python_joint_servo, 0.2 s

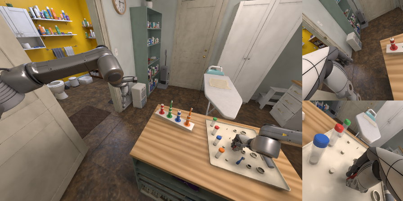R joints 11 96 -45 106 -142 36 -99, 462 -585 34, 4 -3 -100, 88 -47 5, 6, tips 16 37 135, 26 58 136, 7 61 136, -11 43 71. L joints 89 53 -65 100 -113 84 -114, 639 92 337, 0 0 -100, -100 0 0, 104, tips 9 10 133, 25 -112 135, 6 -113 135, -11 -113 131. Torso joints 786. Base. Camera 143 -10 663, 82 -7 -57, -8 -100 0
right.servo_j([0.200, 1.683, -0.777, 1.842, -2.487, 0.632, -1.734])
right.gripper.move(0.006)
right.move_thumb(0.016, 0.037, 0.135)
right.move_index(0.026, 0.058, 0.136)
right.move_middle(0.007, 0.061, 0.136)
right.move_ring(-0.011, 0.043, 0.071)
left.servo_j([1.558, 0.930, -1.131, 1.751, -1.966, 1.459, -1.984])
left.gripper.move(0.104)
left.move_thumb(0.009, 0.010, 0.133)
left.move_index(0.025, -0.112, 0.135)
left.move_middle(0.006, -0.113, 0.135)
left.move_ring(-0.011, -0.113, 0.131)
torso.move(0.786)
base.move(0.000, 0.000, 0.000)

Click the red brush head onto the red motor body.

right.servo_j([0.220, 1.751, -0.768, 1.880, -2.410, 0.635, -1.757])
right.gripper.move(0.000)
right.move_thumb(0.018, 0.052, 0.131)
right.move_index(0.025, 0.056, 0.134)
right.move_middle(0.007, 0.057, 0.133)
right.move_ring(-0.011, 0.043, 0.068)
left.servo_j([1.557, 0.932, -1.131, 1.753, -1.966, 1.459, -1.984])
